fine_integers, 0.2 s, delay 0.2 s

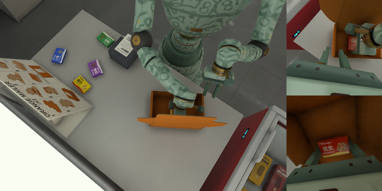R 539 -53 23, 0 0 -100, 100 5 0, 84. L 478 68 146, 50 -5 -86, -8 -100 1, 30. Base. Camera 795 -188 970, -31 -3 -95, -13 99 1
53905,-5307,2256,21651,22699,31,8394,47797,6752,14568,30011,-1220,8078,2979,0,0,0

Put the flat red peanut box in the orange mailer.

53966,-5302,2280,21649,22697,51,9894,47787,6740,14573,30012,-1221,8080,2979,16,-5,-2
